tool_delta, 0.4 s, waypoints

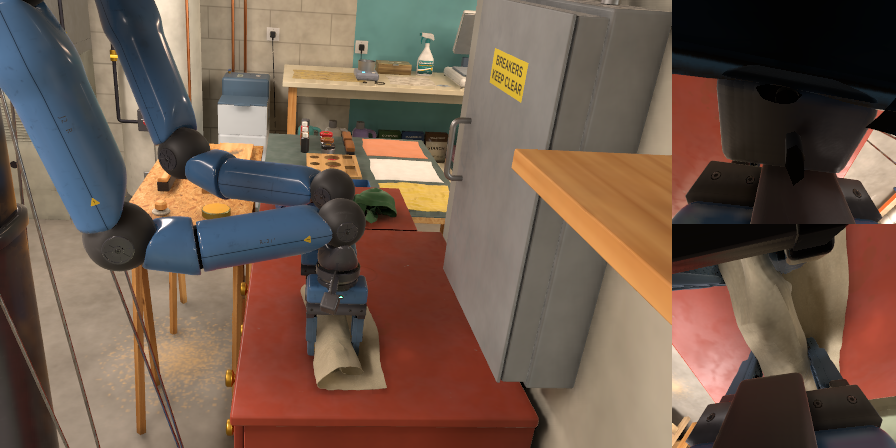R 32 591 849, 1 100 -1, 100 -1 5, 63. L 17 579 955, 0 100 0, -100 0 -4, 45. Base. Camera 1530, 2 40 92, 100 -6 0

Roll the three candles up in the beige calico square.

R500496500500500500489 L500500501500500500493 B500500500
